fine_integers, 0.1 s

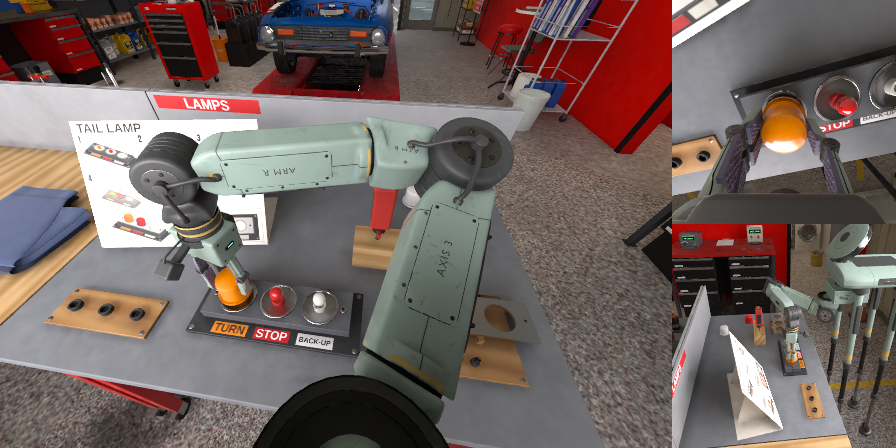R 477 245 89, 0 0 -100, -27 -96 0, 53. Base. Head 8 45. Camera 237 11 509, 70 9 -71, 13 -99 0
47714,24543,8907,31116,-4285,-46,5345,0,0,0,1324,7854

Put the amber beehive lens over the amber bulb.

47729,24552,8781,31121,-4285,-44,4885,5,1,0,1335,7851
